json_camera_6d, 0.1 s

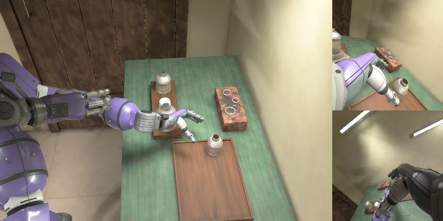R -210 -46 833, 15 -28 95, 99 7 -13, 96, tips 15 -12 123, 21 106 124, 4 106 125, -13 107 122. L 119 72 1247, 79 57 22, -32 69 -65, 96, tips 15 10 124, 21 -102 125, 4 -103 125, -12 -104 122. Base. Camera 1060, -1 -69 -72
{"right": {"position": [-0.210, -0.046, 0.833], "rotation": [0.032, -0.956, -0.290, 0.988, 0.073, -0.133], "gripper": 0.096, "thumb": [0.015, -0.012, 0.123], "index": [0.021, 0.106, 0.124], "middle": [0.004, 0.106, 0.125], "ring": [-0.013, 0.107, 0.122]}, "left": {"position": [0.119, 0.072, 1.247], "rotation": [0.522, -0.441, -0.730, -0.324, 0.689, -0.648], "gripper": 0.096, "thumb": [0.015, 0.010, 0.124], "index": [0.021, -0.102, 0.125], "middle": [0.004, -0.103, 0.125], "ring": [-0.012, -0.104, 0.122]}, "base": [0.000, 0.000, 0.000]}

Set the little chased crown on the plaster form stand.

{"right": {"position": [-0.210, -0.046, 0.833], "rotation": [0.031, -0.956, -0.291, 0.988, 0.073, -0.133], "gripper": 0.096, "thumb": [0.015, -0.012, 0.123], "index": [0.021, 0.106, 0.124], "middle": [0.004, 0.106, 0.125], "ring": [-0.013, 0.107, 0.122]}, "left": {"position": [0.120, 0.080, 1.253], "rotation": [0.519, -0.440, -0.733, -0.330, 0.688, -0.647], "gripper": 0.096, "thumb": [0.016, 0.009, 0.124], "index": [0.021, -0.104, 0.126], "middle": [0.004, -0.104, 0.125], "ring": [-0.012, -0.103, 0.122]}, "base": [0.000, 0.000, 0.000]}
